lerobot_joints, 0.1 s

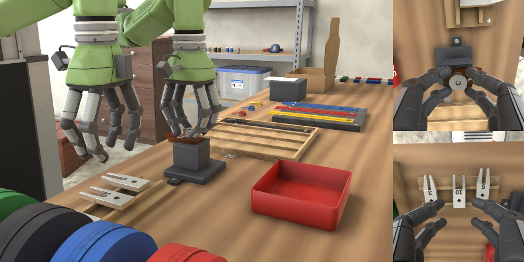R joints -5 -31 59 79 50 -135 -35, 409 -168 112, 0 0 -100, -1 100 0, 42, tips 18 -29 146, 18 29 147, -18 29 147, -18 -29 147. L joints -25 0 20 89 125 141 145, 439 34 90, 0 0 -100, -100 8 0, 21, tips 19 18 147, 18 -19 147, -18 -19 147, -18 19 147. Torso joints 800. Base. Camera 779 -559 289, -46 84 -29, 88 48 -1
{"right_j1.pos": -5.4, "right_j2.pos": -30.8, "right_j3.pos": 58.8, "right_j4.pos": 78.7, "right_j5.pos": 50.5, "right_j6.pos": -135.3, "right_j7.pos": -34.6, "right_grip.pos": 33, "right_thumb_x.pos": 18.4, "right_thumb_y.pos": -28.9, "right_thumb_z.pos": 146.3, "right_index_x.pos": 18.4, "right_index_y.pos": 28.6, "right_index_z.pos": 146.8, "right_middle_x.pos": -18.4, "right_middle_y.pos": 28.6, "right_middle_z.pos": 146.8, "right_ring_x.pos": -18.4, "right_ring_y.pos": -28.6, "right_ring_z.pos": 146.8, "left_j1.pos": -24.6, "left_j2.pos": 0.1, "left_j3.pos": 20.5, "left_j4.pos": 89.0, "left_j5.pos": 125.0, "left_j6.pos": 141.3, "left_j7.pos": 144.9, "left_grip.pos": 17, "left_thumb_x.pos": 18.7, "left_thumb_y.pos": 18.2, "left_thumb_z.pos": 146.7, "left_index_x.pos": 18.4, "left_index_y.pos": -18.7, "left_index_z.pos": 146.8, "left_middle_x.pos": -18.4, "left_middle_y.pos": -18.7, "left_middle_z.pos": 146.9, "left_ring_x.pos": -18.4, "left_ring_y.pos": 18.6, "left_ring_z.pos": 147.0, "t1.pos": 800.1, "forward.pos": 0.0, "left.pos": 0.0, "turn_left.pos": 0.0}

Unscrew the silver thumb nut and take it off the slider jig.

{"right_j1.pos": -5.4, "right_j2.pos": -30.8, "right_j3.pos": 58.9, "right_j4.pos": 78.8, "right_j5.pos": 50.5, "right_j6.pos": -135.3, "right_j7.pos": -34.6, "right_grip.pos": 33, "right_thumb_x.pos": 18.4, "right_thumb_y.pos": -29.6, "right_thumb_z.pos": 146.4, "right_index_x.pos": 18.4, "right_index_y.pos": 29.0, "right_index_z.pos": 146.9, "right_middle_x.pos": -18.4, "right_middle_y.pos": 29.0, "right_middle_z.pos": 146.9, "right_ring_x.pos": -18.4, "right_ring_y.pos": -29.0, "right_ring_z.pos": 146.9, "left_j1.pos": -24.6, "left_j2.pos": -1.9, "left_j3.pos": 24.3, "left_j4.pos": 86.4, "left_j5.pos": 126.0, "left_j6.pos": 139.9, "left_j7.pos": 115.0, "left_grip.pos": 16, "left_thumb_x.pos": 18.6, "left_thumb_y.pos": 18.9, "left_thumb_z.pos": 147.0, "left_index_x.pos": 18.4, "left_index_y.pos": -18.3, "left_index_z.pos": 146.8, "left_middle_x.pos": -18.4, "left_middle_y.pos": -18.0, "left_middle_z.pos": 146.9, "left_ring_x.pos": -18.4, "left_ring_y.pos": 19.1, "left_ring_z.pos": 147.4, "t1.pos": 800.1, "forward.pos": 0.0, "left.pos": 0.0, "turn_left.pos": 0.0}
